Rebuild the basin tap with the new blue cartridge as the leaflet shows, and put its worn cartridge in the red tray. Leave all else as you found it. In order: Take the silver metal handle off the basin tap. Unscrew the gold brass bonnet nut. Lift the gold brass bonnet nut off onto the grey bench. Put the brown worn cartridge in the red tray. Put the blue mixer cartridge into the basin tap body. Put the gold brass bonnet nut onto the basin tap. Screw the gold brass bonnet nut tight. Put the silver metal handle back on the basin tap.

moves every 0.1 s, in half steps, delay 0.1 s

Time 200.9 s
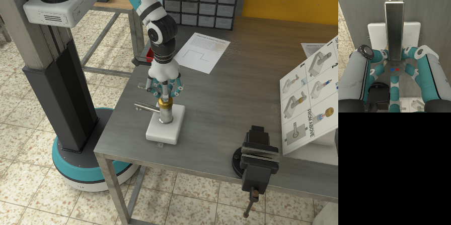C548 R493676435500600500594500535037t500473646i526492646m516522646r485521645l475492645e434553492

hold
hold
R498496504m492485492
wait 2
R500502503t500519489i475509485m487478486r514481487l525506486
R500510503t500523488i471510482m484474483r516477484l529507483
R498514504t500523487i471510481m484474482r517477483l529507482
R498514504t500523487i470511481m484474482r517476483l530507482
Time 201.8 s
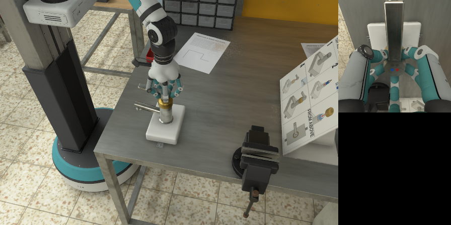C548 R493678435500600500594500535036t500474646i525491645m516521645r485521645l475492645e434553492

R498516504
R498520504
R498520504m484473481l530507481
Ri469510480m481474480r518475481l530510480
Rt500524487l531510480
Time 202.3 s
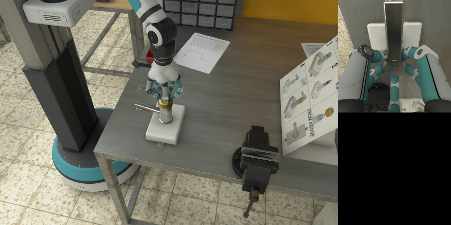C548 R493678435500600500594500535036t500474646i525491645m516521645r485521645l475492645e435554492

hold
Rt500524486i469511479m481473479r519474479l532509479
R498512504
R498504504
R498498504
R498492504
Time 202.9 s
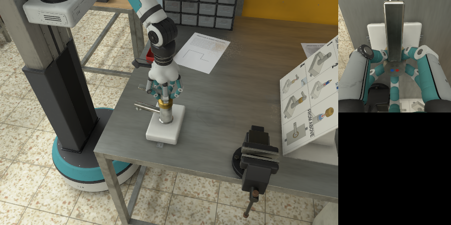C548 R493678435500600500594500535036t500474645i525492645m515522645r485521645l475493645e435554492

hold
hold
R499494506t500513494i482506491m489485491r511485491l518505491
Rt500499500i499500500m500499500r500499500l501500500
R500496503i501500500m500501500r500501500l499500500
R500494503
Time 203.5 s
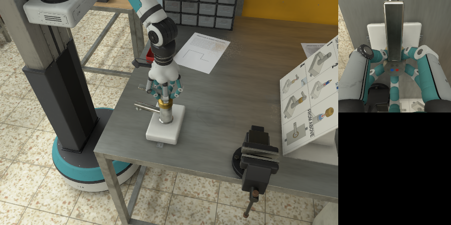C548 R493678435500600500594500535038t500473646i525491645m515522646r484521645l474492646e434554492

R498478504t500500499i500500499m500500499r500500499l500500499
R498460504i500500499m501500499r500500499l500500499
R498446504499500498500t500497499i503499500m503504500r497503500l497499500
R496438505495500496500t500492500i509497501m506508501r494508501l491497501
R493430508487500487500t500488501i513496501m508510501r492511501l488496501
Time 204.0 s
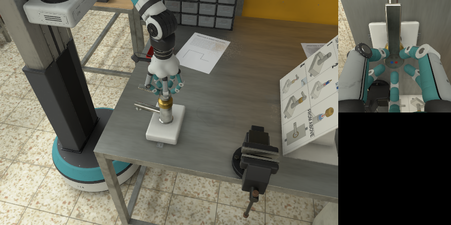C548 R493671436501600500594499535042t500470645i528491645m517524645r483523645l472492645e432550494

R487424513480500477500t500490501m507508501r494509501l490496501
R474424522475502474500m504505501r496506501l493497501
R466428531475502474500
R458436540475500474500m501502500l498499500
R453446544475500474500
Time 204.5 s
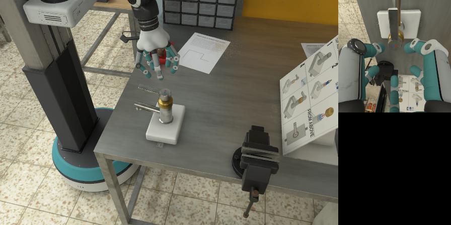C548 R489651440520596481593488536068t500458647i540487646m525534647r475534647l460487647e417532509

R453460544477500477500
R458472540480500480500
R466482531486500485500
R476488521490500490500
R487494510
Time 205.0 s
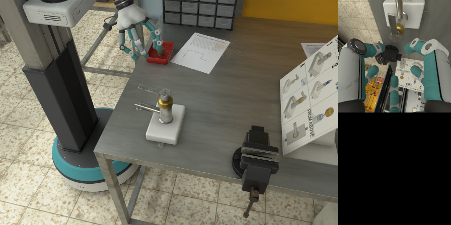C548 R478641450538584463589477539069t500457647i541487646m525535646r475534647l459487647e398522527

hold
hold
hold
hold
R499500498
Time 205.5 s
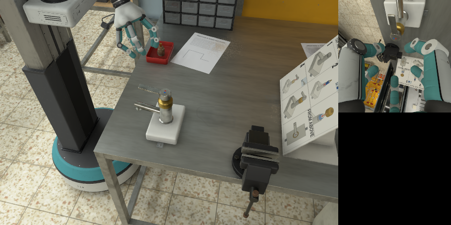C548 R477640451540583461589476540069t500457647i541487646m525535646r475534647l459487647e396521529

hold
hold
hold
hold
hold
hold
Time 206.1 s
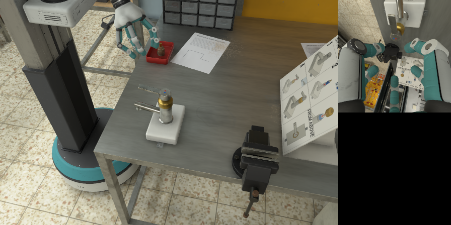C548 R477641451540583461589476540069t500457647i541487646m525535646r475534647l459487647e397521528

hold
hold
hold
hold
hold
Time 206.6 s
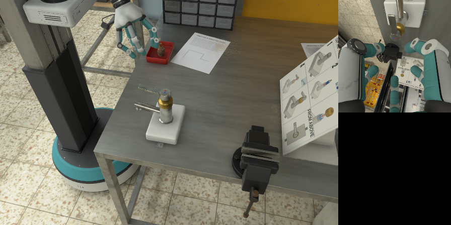C548 R477641451540583461589476540069t500457647i541487646m525535646r475534647l459487647e397521528

done
